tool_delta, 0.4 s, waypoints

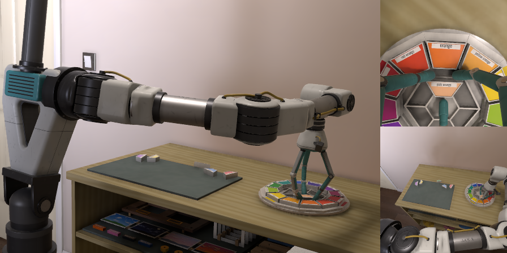R 361 463 1364, 0 100 1, -86 0 51, 42, tips 0 -22 199, 19 11 200, -33 19 200. Base. Camera 494, 1 19 98, 100 -4 0

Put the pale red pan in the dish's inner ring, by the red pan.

R499503485501500499499t500500500i500501500m500500500 B500500500
